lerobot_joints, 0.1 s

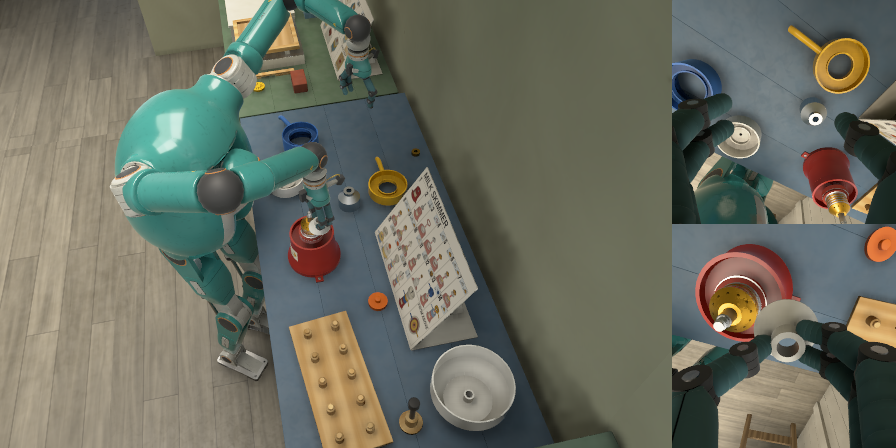R joints 123 39 -104 105 116 -64 115, 383 -9 247, 0 0 -100, 82 -58 0, 17, tips 0 -17 145, 12 17 146, -12 18 147. L joints 116 108 -100 117 -71 91 4, 332 422 325, 0 1 -100, 91 -42 0, 81, tips 0 50 145, 12 -48 147, -12 -48 147. Torso joints 487. Base. Camera 862 -899 1470, -27 57 -78, 92 39 -4
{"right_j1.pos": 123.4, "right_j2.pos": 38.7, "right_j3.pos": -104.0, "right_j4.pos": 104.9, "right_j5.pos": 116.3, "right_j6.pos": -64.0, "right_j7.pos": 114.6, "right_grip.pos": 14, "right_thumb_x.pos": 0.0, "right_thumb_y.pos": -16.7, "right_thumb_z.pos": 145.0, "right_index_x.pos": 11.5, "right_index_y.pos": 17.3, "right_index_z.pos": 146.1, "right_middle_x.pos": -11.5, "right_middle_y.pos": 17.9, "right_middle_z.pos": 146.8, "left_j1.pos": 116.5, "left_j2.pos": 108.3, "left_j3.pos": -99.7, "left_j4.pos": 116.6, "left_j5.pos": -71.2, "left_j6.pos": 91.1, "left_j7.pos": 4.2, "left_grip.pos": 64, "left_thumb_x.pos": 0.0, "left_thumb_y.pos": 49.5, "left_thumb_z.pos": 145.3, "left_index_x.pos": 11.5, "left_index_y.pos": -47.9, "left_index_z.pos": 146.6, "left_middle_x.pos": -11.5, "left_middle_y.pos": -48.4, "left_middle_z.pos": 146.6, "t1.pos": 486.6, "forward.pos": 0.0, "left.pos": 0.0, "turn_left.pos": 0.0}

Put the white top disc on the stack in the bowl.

{"right_j1.pos": 126.4, "right_j2.pos": 35.2, "right_j3.pos": -102.4, "right_j4.pos": 107.2, "right_j5.pos": 118.0, "right_j6.pos": -63.0, "right_j7.pos": 120.5, "right_grip.pos": 2, "right_thumb_x.pos": 0.0, "right_thumb_y.pos": -9.7, "right_thumb_z.pos": 142.6, "right_index_x.pos": 11.5, "right_index_y.pos": 13.0, "right_index_z.pos": 144.7, "right_middle_x.pos": -11.5, "right_middle_y.pos": 10.5, "right_middle_z.pos": 144.5, "left_j1.pos": 116.6, "left_j2.pos": 108.4, "left_j3.pos": -99.6, "left_j4.pos": 116.5, "left_j5.pos": -71.2, "left_j6.pos": 91.2, "left_j7.pos": 4.2, "left_grip.pos": 64, "left_thumb_x.pos": 0.0, "left_thumb_y.pos": 49.5, "left_thumb_z.pos": 145.2, "left_index_x.pos": 11.5, "left_index_y.pos": -48.6, "left_index_z.pos": 146.5, "left_middle_x.pos": -11.5, "left_middle_y.pos": -48.8, "left_middle_z.pos": 146.6, "t1.pos": 485.6, "forward.pos": 0.0, "left.pos": 0.0, "turn_left.pos": 0.0}
